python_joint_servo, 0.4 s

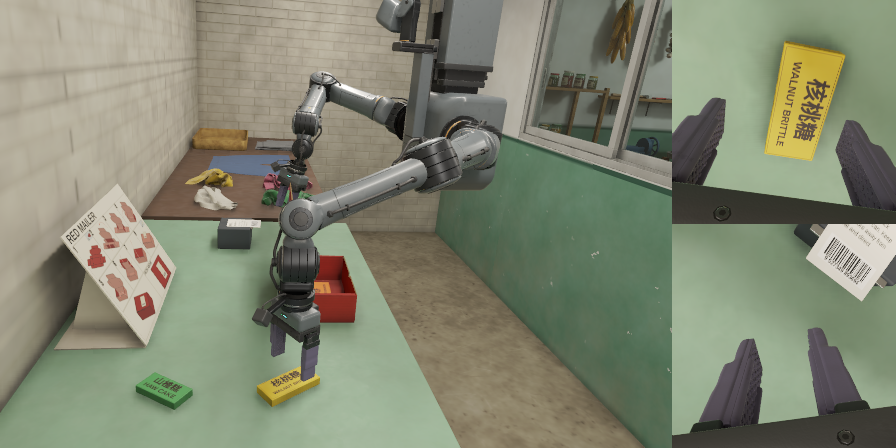R joints 113 47 -124 125 -65 -12 -53, 444 -241 152, 26 -3 -97, 57 -80 18, 37. L joints 94 49 -124 53 -66 20 -56, 557 542 80, 1 0 -100, 45 -89 1, 85. Torso joints 734. Base. Camera 723 1328 643, -27 -91 -32, -96 26 7
right.servo_j([1.968, 0.823, -2.162, 2.182, -1.141, -0.204, -0.925])
right.gripper.move(0.037)
left.servo_j([1.646, 0.850, -2.157, 0.927, -1.153, 0.351, -0.969])
left.gripper.move(0.085)
torso.move(0.734)
base.move(0.000, 0.000, 0.000)

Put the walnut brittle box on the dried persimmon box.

right.servo_j([1.969, 0.824, -2.162, 2.180, -1.142, -0.202, -0.927])
left.servo_j([1.644, 0.845, -2.158, 0.921, -1.154, 0.354, -0.970])
base.move(0.027, -0.010, 0.000)
